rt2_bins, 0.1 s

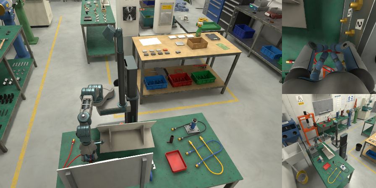R 224 652 119, 0 7 -100, 69 72 5, 15, tips 0 -16 156, 17 0 157, 0 17 157, -16 0 156. Base. Camera 78 1365 1271, -19 -73 -66, -98 22 4

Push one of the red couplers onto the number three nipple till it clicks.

0 128 130 128 128 128 128 255 128 130 127 126 128 126 128 126 126 130 128 126 128 128 128
